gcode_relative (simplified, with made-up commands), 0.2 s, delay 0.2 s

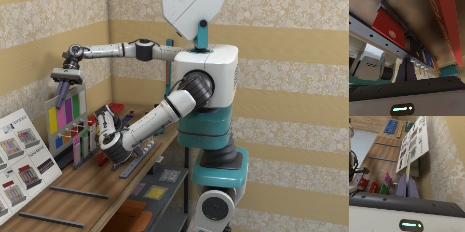R 653 16 1051, 7 70 -71, 100 -9 1, 6. L 325 -47 845, -39 -46 -80, 76 -65 0, 3. Base. Camera -162 1564 1623, 19 -92 -34, -98 -21 1

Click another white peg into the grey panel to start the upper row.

T1 G91 G1 X0.0 Y0.0 Z0.0 A0.0 B0.0 C0.0 S0.0
T2 G91 G1 X1.7 Y0.6 Z34.3 A0.4 B-0.6 C-0.4 S0.0
